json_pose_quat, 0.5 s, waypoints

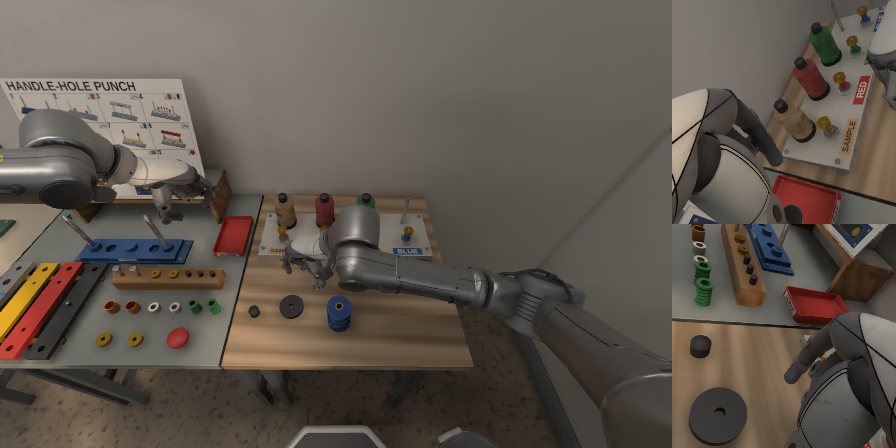R 480 80 70, -15 10 -98, 58 81 0, 42, tips 12 11 130, 16 91 132, 7 47 80, -11 43 71. L 548 301 223, 0 0 -100, -71 71 0, 24, tips 15 -23 122, 17 -79 124, 7 -47 80, -11 -43 71. Base. Head 0 48. Camera 134 2 649, 67 0 -74, 0 -100 0
{"right": {"position": [0.480, 0.080, 0.070], "rotation": [0.086, -0.306, -0.948, -0.026], "gripper": 0.042, "thumb": [0.012, 0.011, 0.130], "index": [0.016, 0.091, 0.132], "middle": [0.007, 0.047, 0.080], "ring": [-0.011, 0.043, 0.071]}, "left": {"position": [0.548, 0.301, 0.223], "rotation": [0.001, 0.383, -0.924, 0.002], "gripper": 0.024, "thumb": [0.015, -0.023, 0.122], "index": [0.017, -0.079, 0.124], "middle": [0.007, -0.047, 0.080], "ring": [-0.011, -0.043, 0.071]}, "base": [0.000, 0.000, 0.000], "head": [-0.002, 0.837]}

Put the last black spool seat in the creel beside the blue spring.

{"right": {"position": [0.442, 0.108, 0.030], "rotation": [0.101, -0.302, -0.947, -0.031], "thumb": [0.012, 0.012, 0.130], "index": [0.017, 0.091, 0.131]}, "left": {"position": [0.549, 0.301, 0.222]}}
